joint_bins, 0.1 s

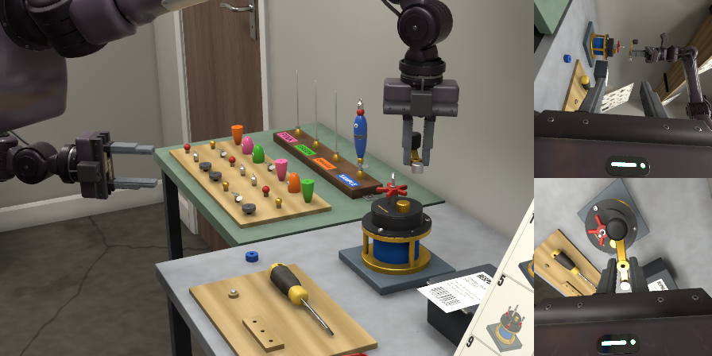R joints 122 59 -140 73 -76 23 -116, 493 -496 209, -5 1 -100, 58 -81 -4, 17. L joints -38 14 -22 120 -34 7 81, 298 -79 160, 51 -86 0, 0 0 100, 50. Torso joints 782. Base. Camera -629 -1207 693, 69 63 -36, 67 -75 -4

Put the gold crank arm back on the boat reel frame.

131 128 129 138 131 124 112 0 128 128 128 128 128 128 128 115 128 128 128 128
